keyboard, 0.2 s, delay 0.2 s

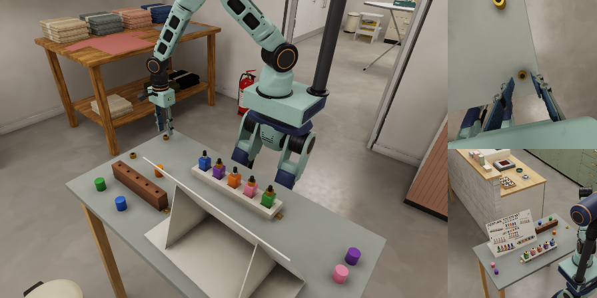R -235 648 1051, 0 100 -1, -77 0 64, 46. Base. Camera 701, 1 58 81, 100 -2 0

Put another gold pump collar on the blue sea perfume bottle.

> f9 s1
